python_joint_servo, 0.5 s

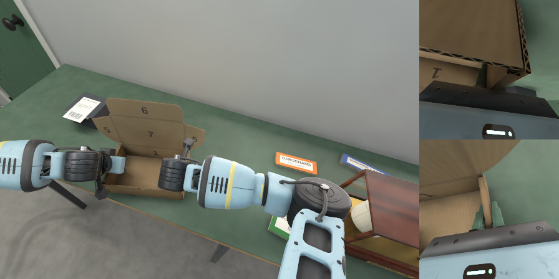R joints 74 38 -92 114 32 -81 -96, 456 -156 885, 50 -7 -86, -4 -100 6, 13. L joints 79 27 -98 105 33 -74 86, 479 73 882, 54 -4 -84, 8 100 0, 10. Torso joints 505. Base. Camera 138 -201 1500, 59 -4 -80, 2 -100 6
right.servo_j([1.284, 0.660, -1.603, 1.984, 0.563, -1.416, -1.677])
right.gripper.move(0.013)
left.servo_j([1.377, 0.463, -1.713, 1.834, 0.576, -1.289, 1.504])
left.gripper.move(0.010)
torso.move(0.505)
base.move(0.000, 0.000, 0.000)

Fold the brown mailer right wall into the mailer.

right.servo_j([1.282, 0.678, -1.587, 2.037, 0.493, -1.401, -1.622])
right.gripper.move(0.044)
left.servo_j([1.368, 0.467, -1.726, 1.841, 0.533, -1.289, 1.524])
left.gripper.move(0.009)
torso.move(0.504)
